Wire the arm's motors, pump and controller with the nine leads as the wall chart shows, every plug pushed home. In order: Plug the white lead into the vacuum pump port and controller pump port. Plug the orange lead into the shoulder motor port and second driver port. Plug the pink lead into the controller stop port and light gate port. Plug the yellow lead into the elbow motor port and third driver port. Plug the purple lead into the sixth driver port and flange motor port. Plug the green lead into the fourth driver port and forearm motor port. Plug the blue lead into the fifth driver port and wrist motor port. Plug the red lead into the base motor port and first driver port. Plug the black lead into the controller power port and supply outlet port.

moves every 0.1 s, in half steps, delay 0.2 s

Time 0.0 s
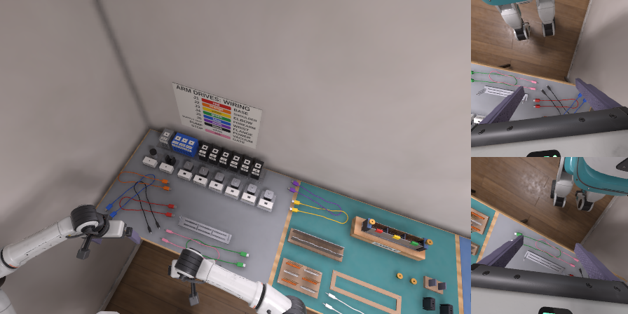C559 R472752277500600500400500501128e538697244 L399746306500600500400500501128e335692267

hold
R500494500 L500494500
R500482500e500482500 L500482500e500482500
R500466500e500464500 L500466500e500464500
R500454500e500456500 L500454500e500456500
R500450500e500456500 L500450500e501456499
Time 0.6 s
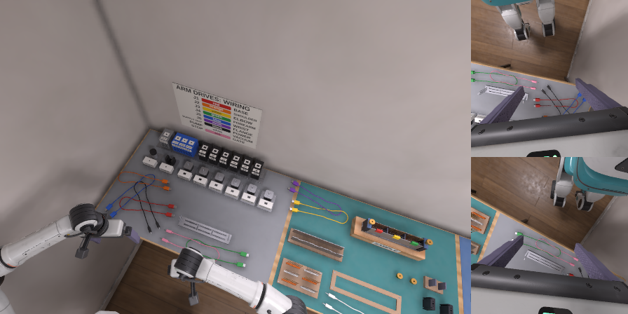C559 R472748277500600500400500501128e538693244 L399742306500600500400500501128e335688267

R500452500e500456500 L500452500e501456499
R500458500e500458500 L500456500e500458500
R500460500e500458500 L500460500e500460500
R500466500e501462501 L500468500e499462501
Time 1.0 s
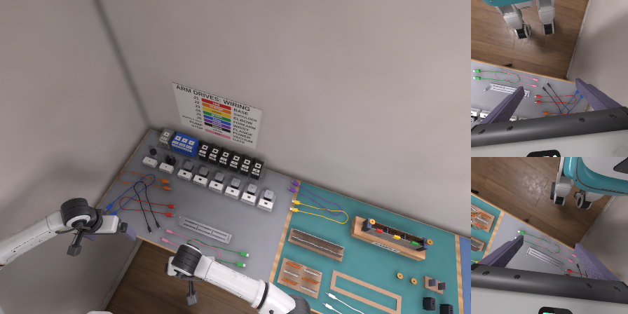C559 R472737277500600500400500501128e538683244 L398731306500600500400500501128e336678267

R500482500e501472501 L500482500e497472503
R500496500
hold
hold
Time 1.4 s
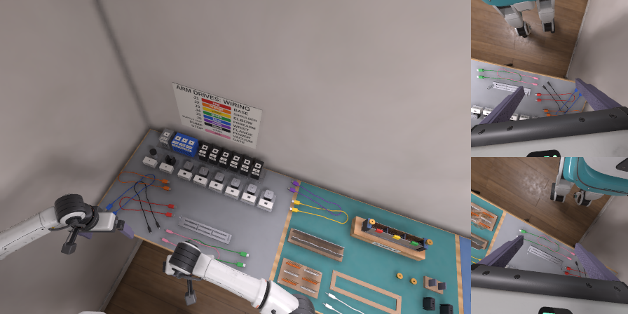C559 R472733277500600500400500501128e538677244 L398727306500600500400500501128e335672267

hold
hold
B500500495
B500500481
B500500464
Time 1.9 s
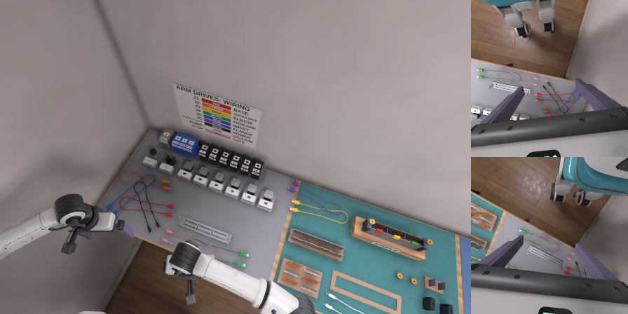C559 R472732277500600500400500501128e538677244 L399727306500600500400500501128e336672268

L504498498 B500500449
R504500498 B500500440
L503500500 B500500436
B500500438
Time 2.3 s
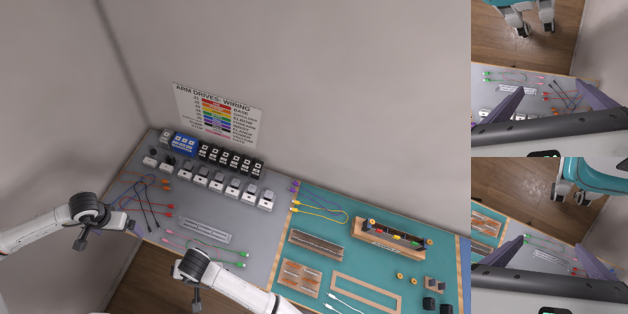C559 R481732270500600500401500513128e544678226 L412727308500600500401500513128e346672279

B500500447
B500500461
R497500500 B500500478
L496500502 B503500493
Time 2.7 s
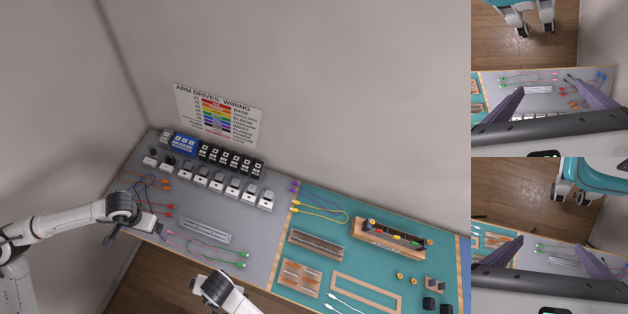C559 R493732258500600500405500530128e547678206 L432727308500600500405500530128e361672290

R497500503 B511500500
R499500504 B524500501
B537500500
B548500500
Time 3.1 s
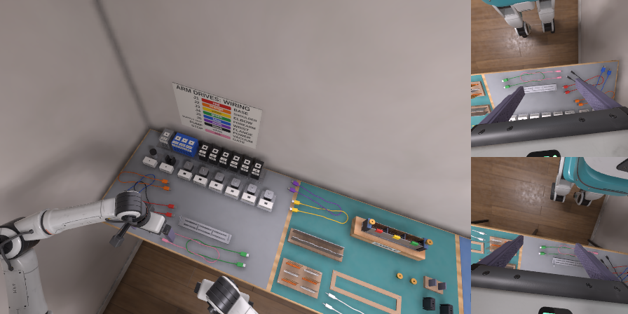C559 R495732259500600500405500532128e548677210 L435727310500600500405500532128e363672296

B556500500
B560500500
B561500500
B559500500
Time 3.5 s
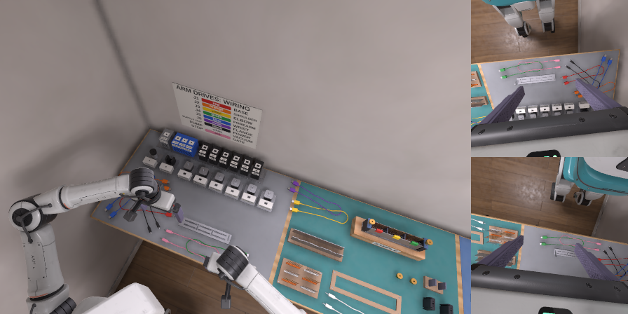C559 R503732284500600500405500532128e556677232 L443727335500600500405500532128e371672318

B554500500
B547500500
B536500500
B524500500
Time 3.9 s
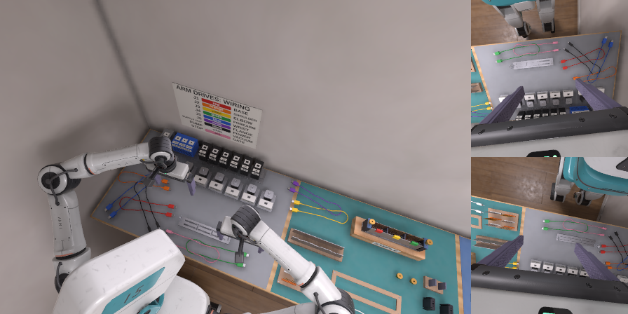C559 R510733305500600500405500532128e564677255 L450727356500600500405500532128e379672341

B511500500
B502500507
B498500523
B499500541
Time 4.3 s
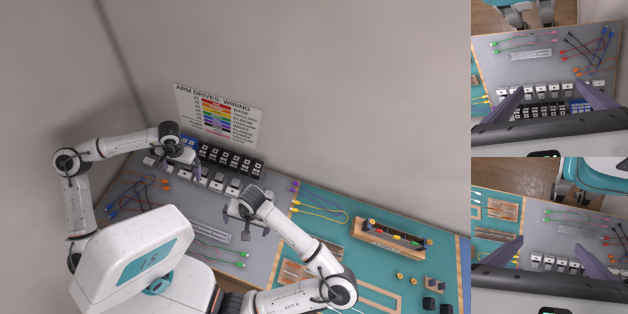C559 R513733314500600500405500532128e566677262 L453727364500600500405500532128e380672347

R497500503 L497500503 B500500554
L497500503 B501500559
L497500500 B501500557
B500500549
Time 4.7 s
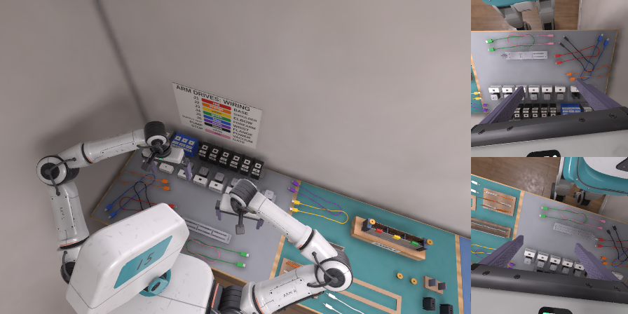C559 R504732322500600500402500519128e563677280 L438727364500600500402500519128e367672336

B500500535
B500500516
R503500500 L506500500
hold
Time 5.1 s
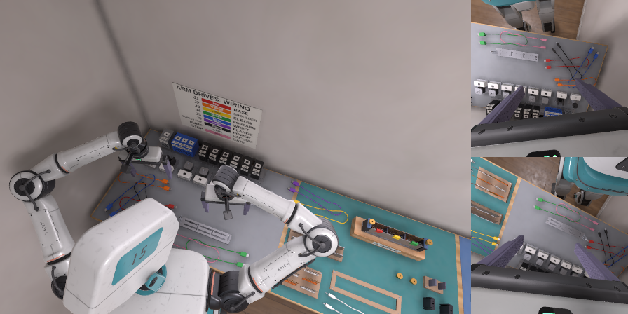C559 R495732330500600500400500506128e559677294 L423727363500600500400500506128e358672327

hold
L497500500
hold
hold
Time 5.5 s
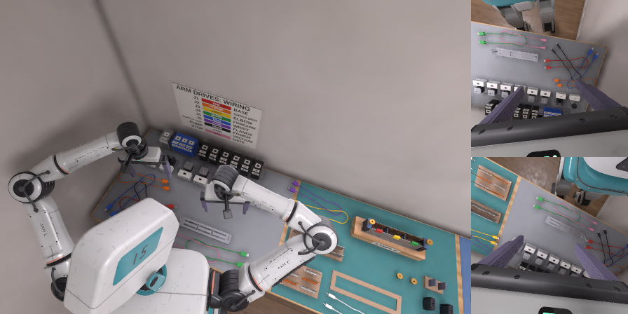C559 R495732330500600500400500507128e560677293 L424727363500600500400500506128e359672328

hold
R515508490500512500460
R533518479500528503460
R554528469502544504460
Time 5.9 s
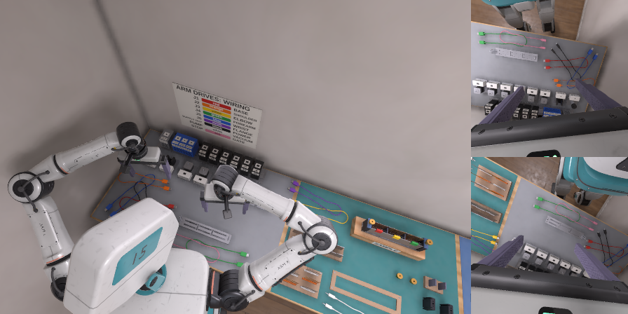C559 R497734328500600500401500513128e561678292 L424727363500600500400500506128e358672328

R567534461502558504460
R567534461500564506460
R563532463500566506460
R558530464499566507460
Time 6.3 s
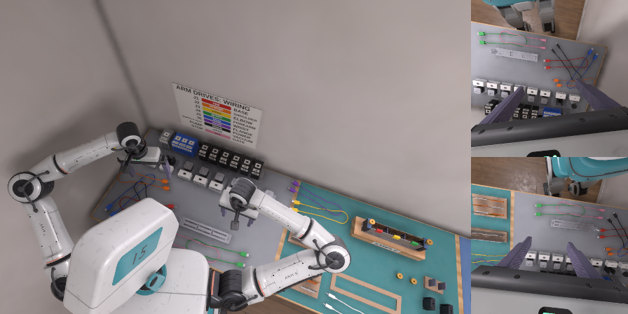C559 R511741320495600502416495554069e572691279 L424727363500600500400500506128e358672328

R557530466497564506468
R556528467497564506500
R552526469497564506500
R546524475497558506500
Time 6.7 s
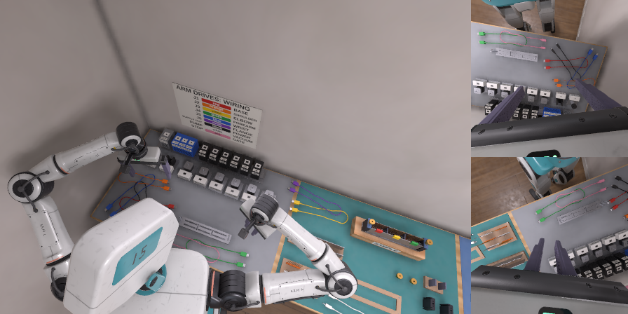C559 R523747313491599505453491588026e579710265 L424727363500600500400500506128e358672328

R539520479496550504500
R531516482496540504500
R525514485497534503500
R531516482496542504500e493528455
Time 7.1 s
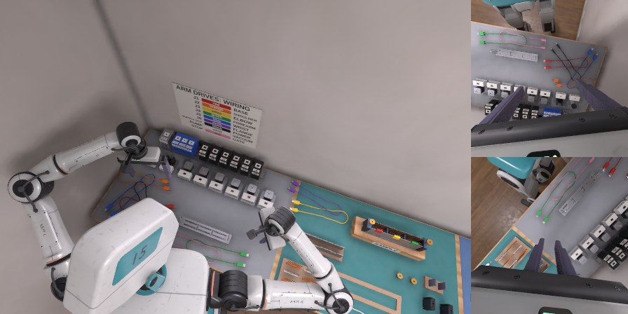C559 R531751308489599506484492598026e579725256 L424727363500600500400500506128e358672328

R539520476494552506500e488524434
R545522473493560507500e484524427
R545522473493564510500e478526427
R546524475493564510500e473512427
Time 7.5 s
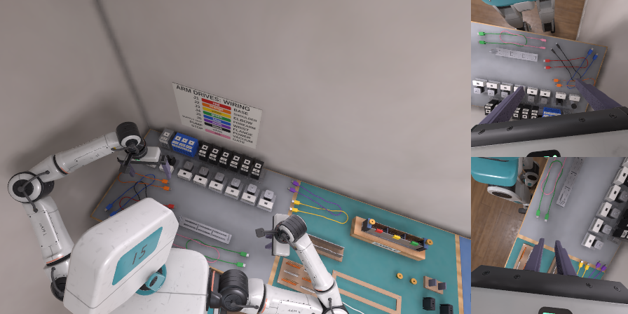C559 R540756303486599508529497596026e576731243 L424727363500600500400500506128e358672328

R545524473492564509500e471496423
R545524473492564509500e467480419
R545522473490564510500e465466426
R545522473490564510500e463456429
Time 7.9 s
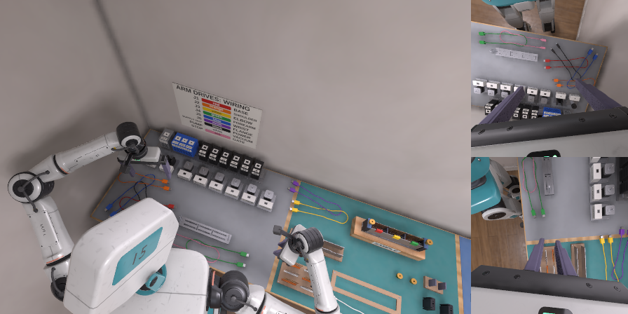C559 R550761297482598510571506570026e569731226 L424727363500600500400500506128e358672328

R545522473490564510500e462450436
R546522475490562510500e466460451
R546522475489562512500e472482463
R545524473489564512500e478492477
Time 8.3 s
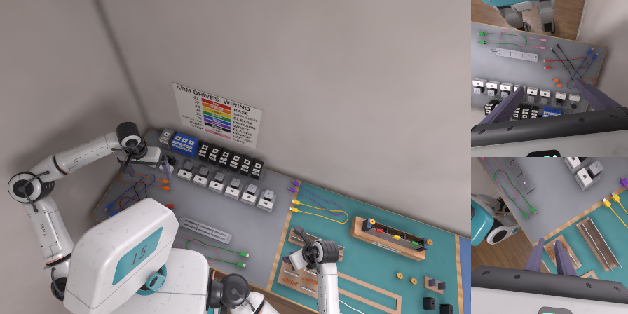C559 R560766291478597512594518528026e561721213 L424727363500600500400500506128e358672328

R543524475489564512500e480492478
R545524473488562513500e485492483
R545522473485562513500e488490486
R547524473485562513500e493488493
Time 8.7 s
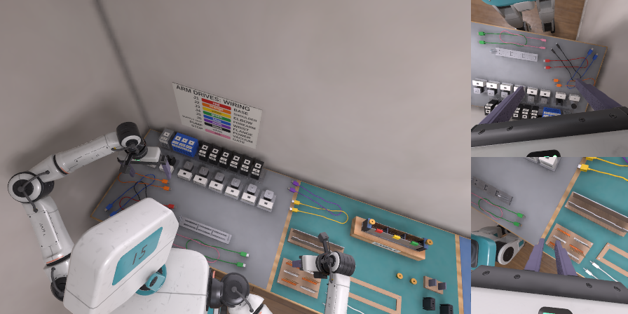C559 R568771286475596514595527485026e557719208 L424727363500600500400500506128e358672328

R547524473485562513500e496490496
R546524472485562513500e496494496
R549524472485560513500
R550526470483560515500
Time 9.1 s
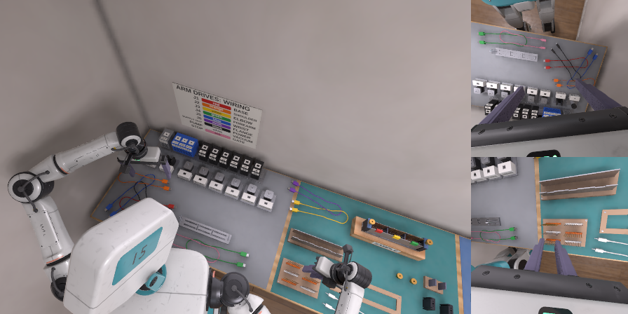C559 R579776280471594516573533440026e556717207 L424727363500600500400500506128e358672328

R550526470481560515500
R553528470481560515500e512492514
R553528470481560515500e513500515 Le500500500
R556530467481560515500e515500517
